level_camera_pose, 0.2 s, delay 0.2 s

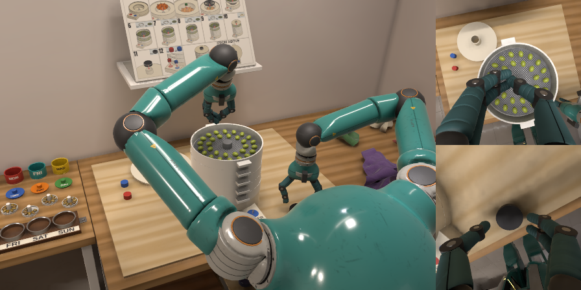R 263 815 1008, 0 100 1, 99 0 -12, 62, tips 0 -40 145, 12 39 147, -12 39 146. L 6 567 1084, -5 91 41, 99 0 13, 0, tips 0 5 144, 12 -3 146, -12 -3 146. Base. Camera 874, 1 52 85, 100 -1 0
R566704502500600501599500488062t500500500i500500500m500500500 L501642521495591541599500513000t500500500i500500500m500500500 B500500500

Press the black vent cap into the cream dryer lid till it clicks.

L510649519495591541599500513000t500498500i500501500m500501500
